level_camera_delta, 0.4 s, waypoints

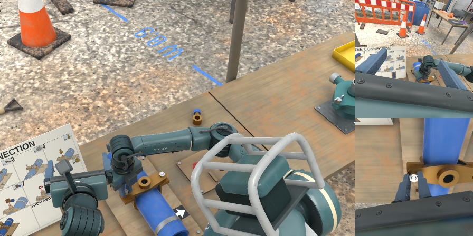R -145 1178 830, -1 100 0, 70 0 71, 16. L -210 792 633, -21 29 93, 98 1 22, 110. Base. Camera 1327, 1 71 70, 100 -2 0

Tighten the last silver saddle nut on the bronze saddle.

R499500502500604501494 L500500500 B500500500
